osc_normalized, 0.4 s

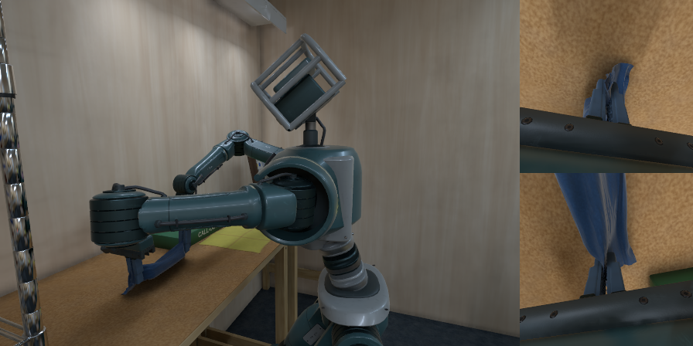R 438 -55 51, 3 8 -100, 98 -18 1, 4. L 472 152 45, -2 -9 -100, 98 -18 0, 4. Base. Camera -30 832 434, 23 -96 -14, -97 -23 -2

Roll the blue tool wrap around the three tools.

[-0.006, 0.000, 0.031, 0.000, 0.000, 0.000, 1.00, 0.003, -0.001, 0.032, 0.000, 0.000, 0.000, 1.00, 0.000, 0.000, 0.000]
